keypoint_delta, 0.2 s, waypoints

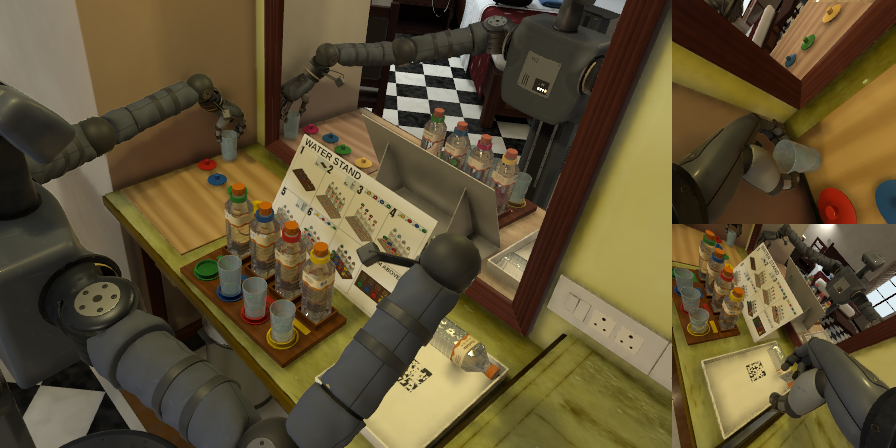R 178 654 626, 0 100 0, 18 0 98, 24, tips 15 20 124, 15 74 126, 6 44 74, -10 40 66, -22 39 60. L -257 879 1515, -15 98 15, -71 -1 -70, 45, tips 15 -16 124, 24 -76 126, 6 -77 125, -10 -40 64, -22 -39 58. Base. Camera 966, 5 62 79, 100 -7 0

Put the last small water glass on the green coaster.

R500500500t500500500i500500499m500500500r500500500l500500500 L499485491510500513490500489t501482497i499512498m500507498r500500497l501499497 B500500500
